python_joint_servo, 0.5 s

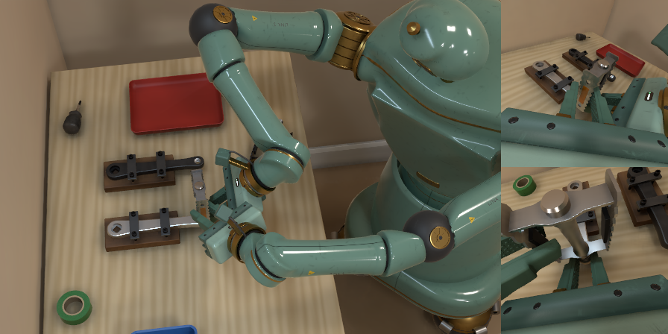R joints 146 35 -121 118 107 -113 160, 617 -250 848, 51 -50 -70, -69 -72 0, 18. L joints 107 -16 -55 32 136 -79 -42, 648 -233 907, -18 -91 -37, -98 19 1, 21. Torso joints 83. Camera 1229 377 2216, -44 -37 -81, -62 78 -2
right.servo_j([2.555, 0.607, -2.109, 2.063, 1.862, -1.980, 2.800])
right.gripper.move(0.018)
left.servo_j([1.872, -0.287, -0.959, 0.560, 2.379, -1.385, -0.729])
left.gripper.move(0.021)
torso.move(0.083)

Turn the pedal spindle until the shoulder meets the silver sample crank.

right.servo_j([2.525, 0.710, -2.057, 2.153, 1.726, -1.930, 2.637])
right.gripper.move(0.033)
left.servo_j([1.824, -0.183, -1.027, 0.818, 2.269, -1.222, -0.595])
left.gripper.move(0.020)
